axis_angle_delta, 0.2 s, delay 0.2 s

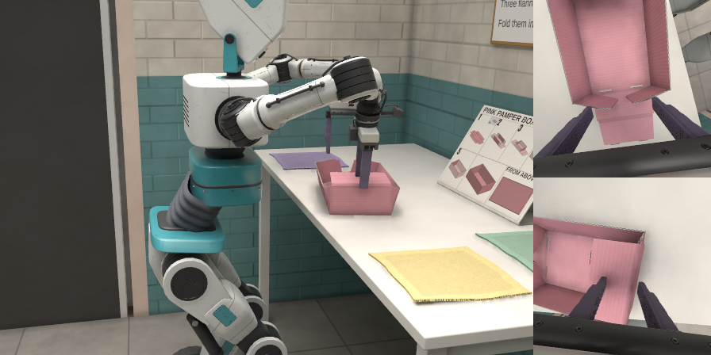R 411 -136 103, 5 20 -98, -20 -96 -21, 61. L 471 140 121, -1 0 -100, -98 22 1, 115. Base. Camera -202 -1582 536, 22 94 -27, 97 -22 1

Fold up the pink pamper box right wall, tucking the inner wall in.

right position: -0.3 -0.5 -0.5; rotation: 0.98 -0.18 -0.04 12.9; gripper: 6.6
left position: 0.0 -0.2 -1.7; rotation: 0.74 -0.66 0.08 0.4
base: 0.0 0.0 0.0
